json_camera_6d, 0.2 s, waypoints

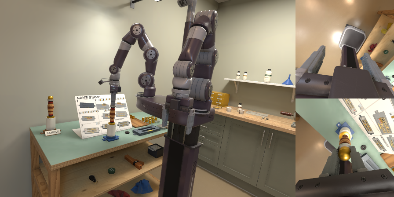R -233 31 1118, -10 98 17, -20 -19 96, 30. L 113 112 660, -9 98 18, -81 -18 55, 94. Base. Camera 1363, 10 -98 -18
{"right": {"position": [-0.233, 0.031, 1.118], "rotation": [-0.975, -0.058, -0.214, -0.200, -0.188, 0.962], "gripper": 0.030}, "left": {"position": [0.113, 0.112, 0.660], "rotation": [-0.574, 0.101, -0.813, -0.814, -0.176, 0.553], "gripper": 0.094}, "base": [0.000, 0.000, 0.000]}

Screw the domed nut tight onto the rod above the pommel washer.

{"right": {"position": [-0.233, 0.031, 1.117], "rotation": [-0.975, -0.058, -0.216, -0.202, -0.188, 0.961], "gripper": 0.042}, "left": {"position": [0.113, 0.112, 0.660], "rotation": [-0.578, 0.106, -0.809, -0.812, -0.175, 0.557], "gripper": 0.094}, "base": [0.000, 0.000, 0.000]}
